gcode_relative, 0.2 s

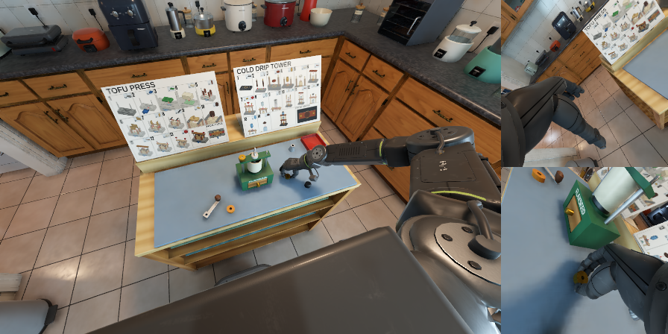R 471 -306 808, 0 0 -100, 64 77 0, 18, tips 11 23 104, 20 53 105, 5 54 105, -9 36 47, -18 35 42. L 325 488 1186, 0 0 -100, -100 0 0, 81, tips 13 10 103, 18 -89 104, 3 -89 105, -11 -90 102, -24 -88 86. Base. Head -17 54. Camera 122 -21 1464, 56 -17 -81, -29 -96 0

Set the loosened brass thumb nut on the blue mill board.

T1 G91 G1 X0.0 Y0.0 Z0.0 A0.0 B0.0 C0.0 S3.2
